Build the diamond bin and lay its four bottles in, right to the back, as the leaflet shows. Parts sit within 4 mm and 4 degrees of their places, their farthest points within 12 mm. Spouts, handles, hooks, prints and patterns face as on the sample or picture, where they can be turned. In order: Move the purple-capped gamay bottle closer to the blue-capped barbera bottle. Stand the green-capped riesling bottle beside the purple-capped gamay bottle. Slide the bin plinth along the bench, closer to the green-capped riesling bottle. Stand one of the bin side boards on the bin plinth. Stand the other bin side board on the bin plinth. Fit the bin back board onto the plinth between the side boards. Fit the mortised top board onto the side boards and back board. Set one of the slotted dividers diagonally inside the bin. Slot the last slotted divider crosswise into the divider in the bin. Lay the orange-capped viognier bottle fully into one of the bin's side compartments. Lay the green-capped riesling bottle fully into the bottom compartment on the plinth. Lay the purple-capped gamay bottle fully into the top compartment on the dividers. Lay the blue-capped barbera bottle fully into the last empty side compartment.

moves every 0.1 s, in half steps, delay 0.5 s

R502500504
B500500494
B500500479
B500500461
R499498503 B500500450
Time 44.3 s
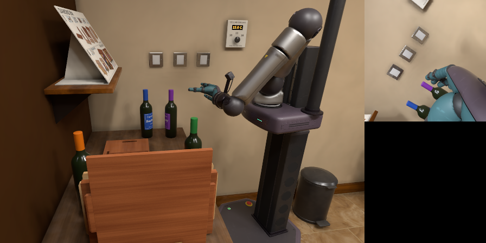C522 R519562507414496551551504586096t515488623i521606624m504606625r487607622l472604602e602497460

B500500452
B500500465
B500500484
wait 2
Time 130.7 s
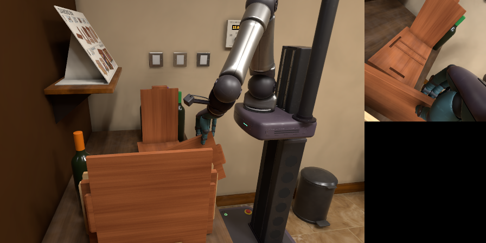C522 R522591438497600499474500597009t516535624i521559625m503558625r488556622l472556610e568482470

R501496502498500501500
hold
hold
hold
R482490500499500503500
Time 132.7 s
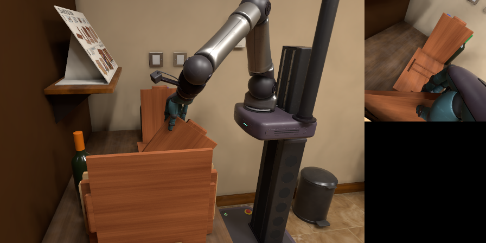C522 R490577432482598497475499597009t515535624i520560625m504558625r487556622l472556610e561485467

R392528484497500515500
R397528484497500515500t502521492
R414526486497500513500
R435524491498500510500t501516495i500492498m500496499
R461516495497500508500t500506498i500497499m500499499r500499500
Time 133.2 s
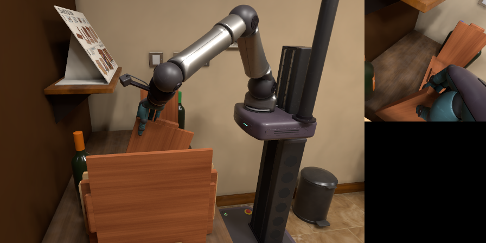C522 R466580428473596495475498597009t515535624i521560625m504558625r487557622l472556610e550495460

Rt500499500i500501500m500501500r500501500l500501500
Rt499497500i500503500m500503500r500503500l500504500
Rt499495500i500505500m500505500r500505500l500506500
Rt499489500i500511500m500510500r500513500l500512500
Rt500491500i500507500r500511500
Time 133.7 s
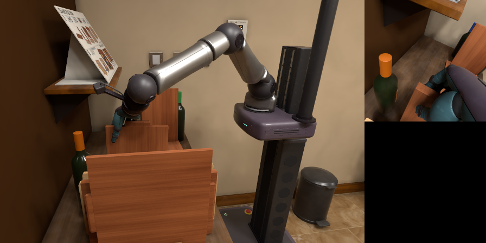C522 R446585425465593494476497597009t515535624i521560625m504558625r487557622l472556610e539509455

Rt500495500l501508500
Rl500505499
hold
hold
Rl500501500
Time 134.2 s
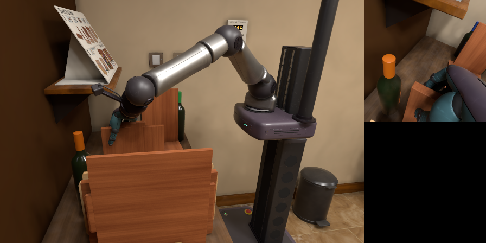C522 R445586425463593493476497597026t514527624i521568625m504566625r487566622l472565610e538511454

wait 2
R511496503502500495500
R521494505503500487500
R535490507503500476500
R545488508506500468500
R552486509507500461500
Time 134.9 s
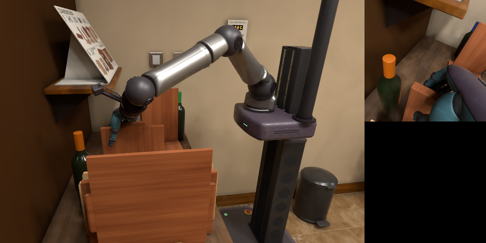C522 R445586425463593493476497597031t515524624i521570625m504570625r487570622l472573609e538511454

R555486510508500460500
R548492509506500463500
R540502508505500470500
R528516506503500480500
R516526505
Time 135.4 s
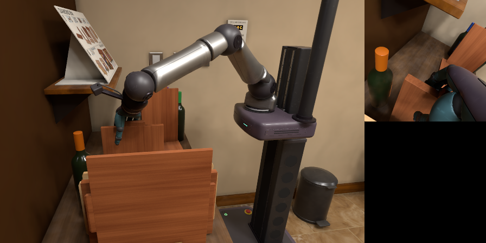C522 R451585425476597496475498597031t515524624i521570625m504570625r487570622l472573609e538510456

R509532504502500495500
R504530503
R502520504
R502510504
hold
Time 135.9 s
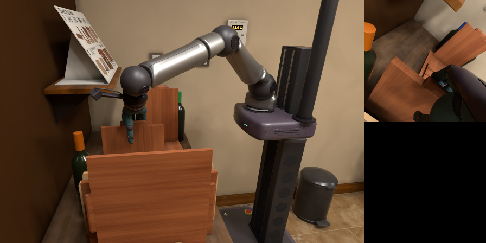C522 R460586427498600500475500597031t515524624i521570625m504570625r487570622l472573609e536511457

Rt500505500i500495500m500496500r500495500l500495500
hold
Rt500505500i500495500m500496500r500495500l500495500
Rt500504500i500495500m500496500r500494500l500495500
Rt500504500i500495500m500496500r500495500l500495500
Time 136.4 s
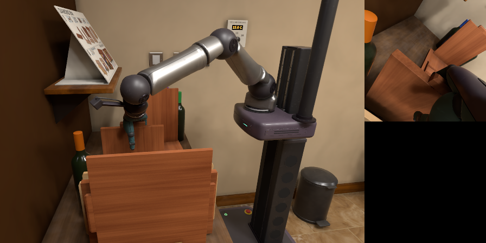C522 R461591427500600501475499597031t515524624i521570625m504570625r487570622l472573609e535513456

Rt500504500i500495500m500496500r500494500l500495500
Rt500504500i500501500m500496500r500494500l500495500
Rt500499500i500502500m500496500r500494500l500495500
Rm500496500r500494500l500495500
Rm500496500r500499499l500495500
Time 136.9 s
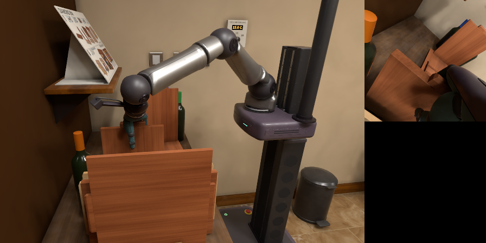C522 R461591427500600501475499597017t515531624i521562625m504564625r487562622l472564609e535513456

Rm500496500l500495500
Rm500496500
Rt501509498i500496499m500499499r501499500l501501500
Rt503527490i500487495m500495497r501498499
Rt505541479i499479491m501490494r501496498
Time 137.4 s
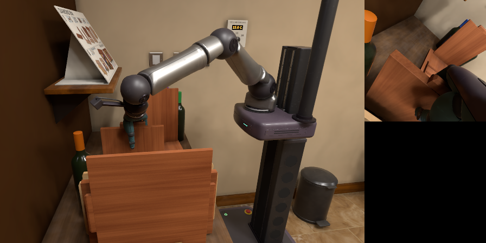C522 R461591427500600501475499597015t515530625i521563625m504558625r487555622l472558609e535513456

Rt506542476i499479490m501486492r501494497l500501500
R501494502i499479491m501485492
R501478502t505540477l500499500
R503456501
R503428501498500501500
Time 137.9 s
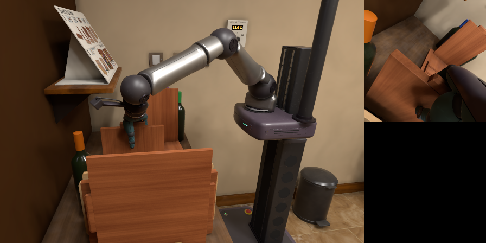C522 R461591427500600501475499597009t515534624i521559624m504557625r488556621l473556609e535513456

R504412503
R502410504
R502426504i503478490
R502452504t502539478i504476489r500499500
R502476504
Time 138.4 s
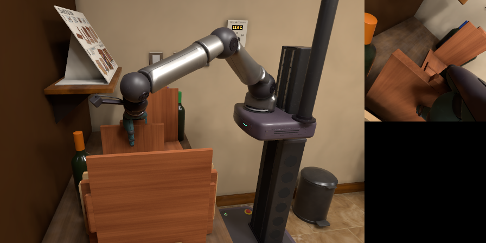C522 R461588427500600501475499597007t515535623i516558624m503557625r488556621l473556609e535512456

Rt499539478i498477489
hold
Rt498538478i501475488
hold
Rt497538478r500498499
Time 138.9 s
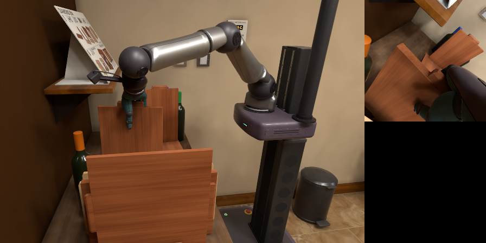C522 R461573427500600500474500597006t520536623i521560625m503556625r488553620l473555609e538508458

R503496505
R511496517500498500500e503482514
R523494535500494500500
R537494559500490500500
R552492579500486500500t496538478i500476488r500497499
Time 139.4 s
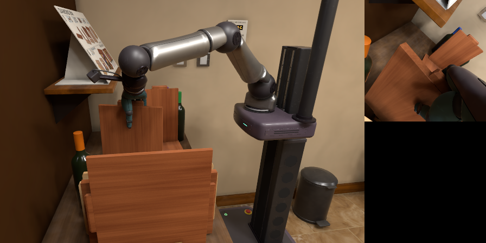C522 R461573427500600500475500597006t519537623i520560625m503555625r488553620l473555609e538508458

R564494593500482500500
R568494602502480499500
R570496605502480499500t495538479i501475488m502486493r501497499
R569496608502480499500
R569496608502480499500
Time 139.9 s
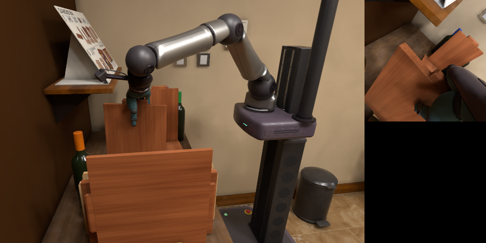C522 R464573433500600500471500596006t519536623i520560625m503556625r488552620l473555609e540502462

R570494605502480499500t495539478i498478490r500494497
R569496604502480499500i497480490
R564502598502482499500
R550522575500486500500t496540477i496482491m500486492
R533540551t498542476i492488494r502491496l501498499
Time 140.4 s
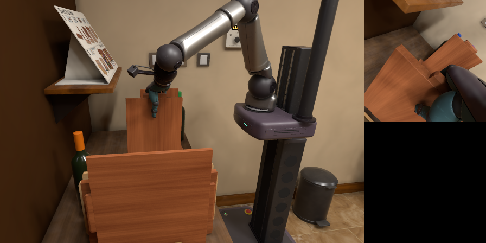C522 R478573454500600501458499591007t518535624i522558625m505556625r488554621l473555609e554484476

R518550527499496498500
R508544512t501542477i494486494
R503528505i497482492
Rt502540478i498480491r501492496
hold
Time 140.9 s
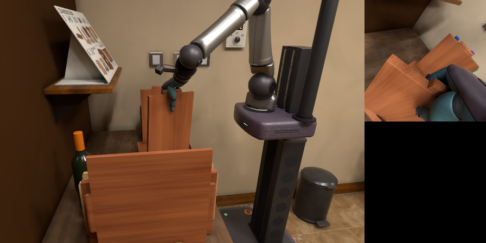C522 R491575473500600502446499584008t514533624i527555623m505556625r487556621l472556609e569474490

hold
Rt503540478i503479490
hold
R501496502501502502500
R501498502501508502500t503541478i498482492r501493497
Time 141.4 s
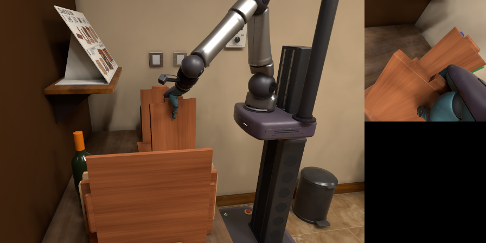C522 R492583475500600501445499584008t512534624i517558624m505556625r488554621l473554608e567475489

R500500500501514502500
R498500501501522502500
R498500501502524504500t504541478i500481491
R497500504502520504500
R499500503501514502500i502480491
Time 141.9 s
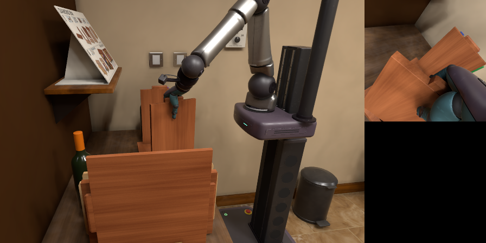C522 R492583475500600502446499584008t512534624i523557624m506556625r488555621l473554609e567475489

Ri503479490r500494497
hold
hold
R501496502499500503500i498482492r501493496
hold
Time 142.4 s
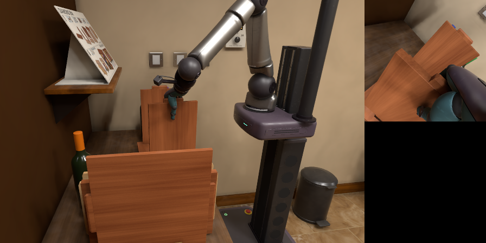C522 R491584475498600503458497591008t513534624i516558624m505556625r489553620l473554608e565477486

R504496503497500504500
R504496503498500501500t504540478i501479490
hold
hold
R502496504499500503500i496484493r500494497
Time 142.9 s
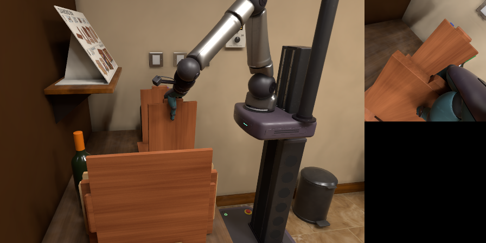C522 R491584475498600503460497592008t513534624i520558624m506556625r488554620l473554608e564477486

R505496504498500505500t504542477i494486494m499487493
hold
R504496503t505541478i497482492r501493497
Ri499479490
hold
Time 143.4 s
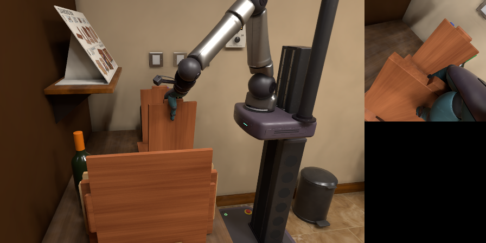C522 R491584475497600502460497592008t514533624i526556624m506556625r488555620l473555609e564477486

hold
Ri495482492l499500500
hold
hold
R504496503501502502500i499478490
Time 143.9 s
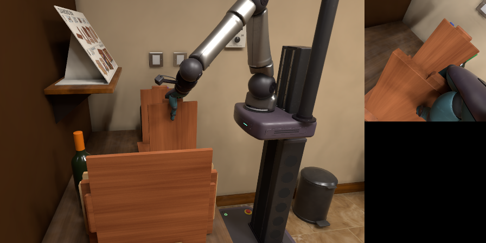C522 R491584475495600501460497592008t514534624i525558625m503556625r488554620l474554608e565477486

hold
hold
Ri494482491
Rt503542477i492485492m501488494l501499500
hold
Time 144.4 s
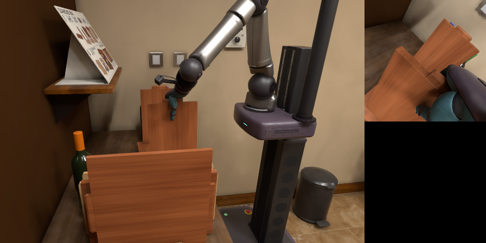C522 R491584475494600501460497592008t515535624i519559625m503556625r488552619l473554608e565477486

Ri495482491l500499500
R511498499t503539478i499477489r501494497
R521498496
R529502494
R527504495
